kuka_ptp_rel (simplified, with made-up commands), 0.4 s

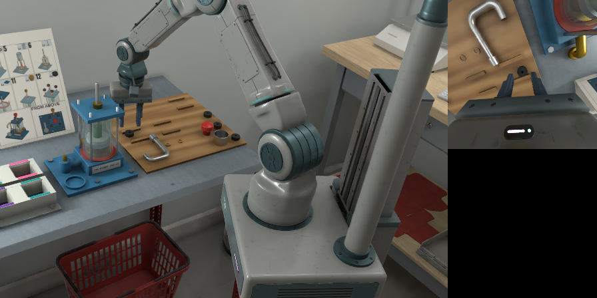R joints 57 41 9 97 -8 42 -144, 403 -418 908, 1 0 -100, 99 17 1, 37. Torso joints 555. Base. Camera 406 967 1750, -17 -82 -55, -99 13 12

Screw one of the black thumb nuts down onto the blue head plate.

PTP_REL {A1 -0.26, A2 2.18, A3 -0.35, A4 0.18, A5 -0.43, A6 -2.35, A7 -4.36}
